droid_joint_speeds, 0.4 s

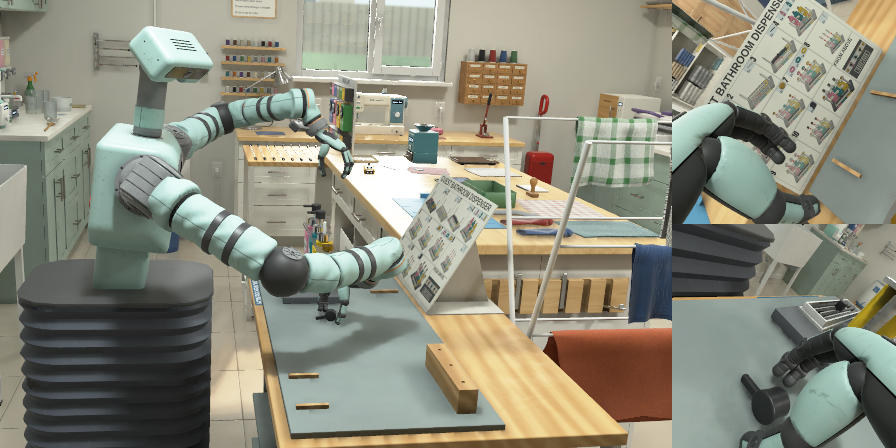R joints 59 42 -52 77 145 -106 -36, 439 -120 28, -29 2 -96, -39 91 14, 51, tips 13 3 104, 20 66 106, 6 66 105. L joints 76 85 -47 115 109 -83 56, 497 259 273, 0 0 -100, -94 34 0, 39, tips 13 -13 104, 20 -65 105, 5 -65 105. Torso joints 247. Base. Camera 164 -1729 631, 17 96 -24, 99 -16 5

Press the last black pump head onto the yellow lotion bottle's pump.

[0.02, 0.03, 0.00, 0.04, 0.03, -0.01, 0.03, 0.49, -0.001, 0.018, 0.000, 0.000, 0.000, 0.000, 0.000, 0.000, 0.000, 0.00, 0.00, 0.00, 0.00, 0.00, 0.00, 0.00, 0.50, 0.000, 0.000, 0.000, 0.000, 0.000, 0.000, 0.000, 0.000, 0.000, 0.000, 0.000, 0.000, 0.000]
